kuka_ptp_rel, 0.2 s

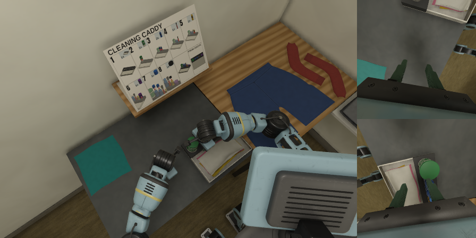R joints 107 18 -79 86 80 -97 -24, 535 -60 183, 2 0 -100, 100 1 2, 50. L joints 110 32 -83 93 85 -94 -29, 534 153 182, 1 0 -100, -100 0 -1, 49. Torso joints 417. Base. Camera 355 221 1210, 32 -24 -92, -60 -80 0

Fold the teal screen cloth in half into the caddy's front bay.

R: PTP_REL {A1 -0.04, A2 -0.09, A3 -0.04, A4 -0.12, A5 -0.06, A6 0.05, A7 -0.03}
L: PTP_REL {A1 -0.02, A2 0.05, A3 0.01, A4 0.00, A5 0.00, A6 0.02, A7 -0.05}
SET_base({forward 9.1, left 15.7, turn_left 0.00})
